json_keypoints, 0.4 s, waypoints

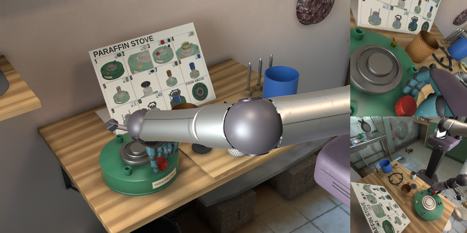R 532 336 84, 1 0 -100, 65 -76 1, 45, tips 13 16 124, 24 75 125, 6 77 126, -10 42 58, -22 41 52. Base. Camera -318 747 868, 73 -40 -56, -51 -86 -4
{"arm": {"points": [531.0, 336.3, 204.4, 510.9, 360.9, 84.2, 553.2, 311.1, 84.6], "thumb": [12.7, 15.8, 124.1], "index": [24.3, 75.2, 125.3], "middle": [6.5, 77.2, 125.8], "ring": [-10.5, 42.4, 58.1], "little": [-22.4, 40.8, 51.7]}, "base": [0.0, 0.0, 0.000]}

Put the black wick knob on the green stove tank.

{"arm": {"points": [531.3, 336.4, 204.5, 511.4, 360.8, 84.3, 553.3, 311.4, 84.8], "thumb": [14.6, 16.5, 124.1], "index": [23.6, 76.4, 125.3], "middle": [6.5, 76.9, 124.8], "ring": [-9.8, 40.1, 63.6], "little": [-21.2, 39.3, 58.6]}, "base": [0.2, 0.1, 0.000]}
